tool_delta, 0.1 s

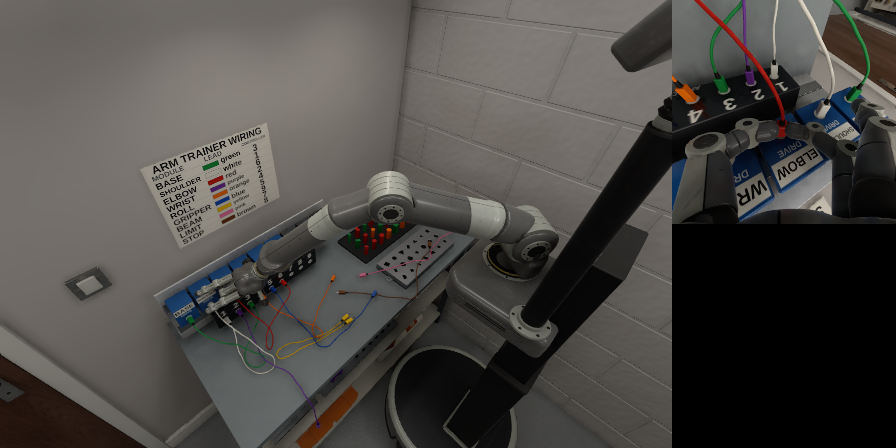R -376 906 645, -67 74 3, -60 -52 -61, 6, tips 0 -18 157, 30 96 176, 0 11 160, -30 112 167. Base. Camera 1084, -1 67 74, 100 2 0

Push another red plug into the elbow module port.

R499499500501500500494t500510495i500500500m500484491r500496502 B500500500
